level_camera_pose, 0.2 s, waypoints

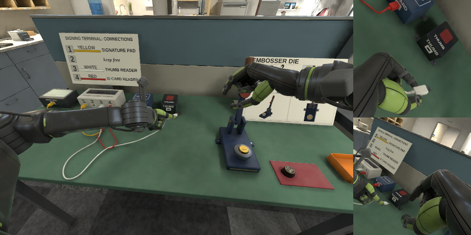R 140 188 312, -49 82 30, -36 -50 79, 15, tips 14 25 124, 15 68 125, 7 43 74, -10 41 66, -21 39 60. L -24 361 446, 78 46 43, 63 -53 -57, 6, tips 14 -30 125, 16 -57 126, 6 -45 63, -10 -43 56, -22 -42 51. Base. Head 5 39. Camera 452, 0 63 78, 100 0 0
R535547328451582530464450579015t500500500i500500500m500500500r500500500l500500500 L494590361578546543563447443006t500500500i500500500m500500500r500500500l500500500 B500500500 E500500

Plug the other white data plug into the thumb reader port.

Rm500499499r500500499 L493591363568551553574455449000t502484495i501515495r500501500
